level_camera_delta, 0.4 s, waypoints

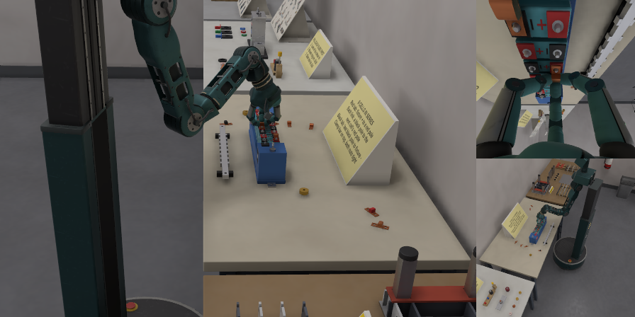R 95 732 1775, -3 90 44, -89 -22 39, 5, tips 0 -14 152, 13 8 152, -3 2 150. Base. Camera 856, 1 44 90, 100 -3 0

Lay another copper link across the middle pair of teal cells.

R500501500500500500505t500497500i503502501m497501500
